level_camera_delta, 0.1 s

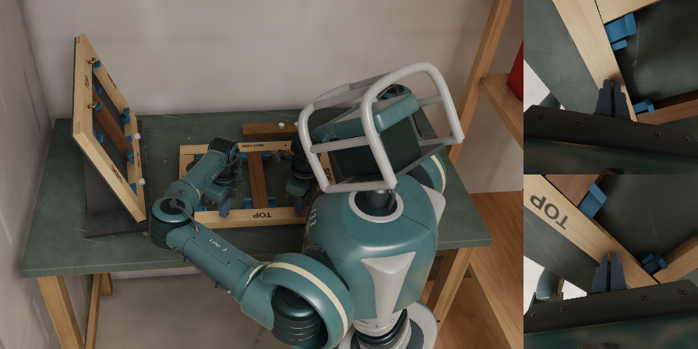R 145 1106 1090, 0 100 0, 45 0 89, 3. L -56 1108 1069, 0 100 0, 47 0 88, 3. Base. Camera 1149, 3 67 74, 100 -4 0

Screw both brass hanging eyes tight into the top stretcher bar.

R498504501501558500497 L500504499499557500497 B500500500
